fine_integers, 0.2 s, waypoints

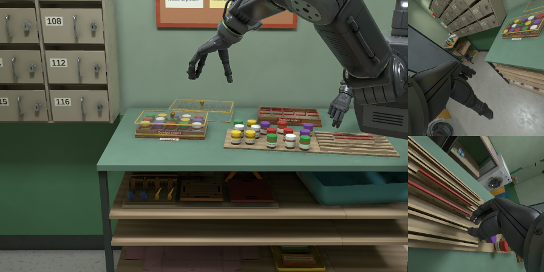R 279 -438 65, 23 2 -97, -2 100 1, 14, tips 12 26 105, 20 52 105, 5 52 105, -8 33 55, -18 33 50. L 462 235 349, 0 0 -100, -100 0 0, 81, tips 13 10 103, 18 -89 104, 3 -90 105, -11 -90 102, -24 -88 86. Base. Camera -62 1192 581, 47 -82 -34, -87 -50 1
27930,-43842,6470,-338,29137,207,1366,1229,2591,10465,2029,5217,10501,521,5217,10536,-841,3345,5545,-1801,3296,4971,46196,23530,34935,22207,-22197,-36,8060,1261,1035,10330,1775,-8905,10425,336,-8954,10525,-1056,-9012,10210,-2367,-8788,8574,0,0,0

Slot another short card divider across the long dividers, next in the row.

20112,-39546,6000,-5536,28608,587,1467,1228,2661,10462,2028,5222,10500,516,5264,10541,-846,3436,5485,-1730,3297,4900,46227,23539,34925,22205,-22206,1,8060,1260,1034,10330,1775,-8905,10425,336,-8954,10525,-1056,-9012,10210,-2367,-8788,8574,1,-1,-1
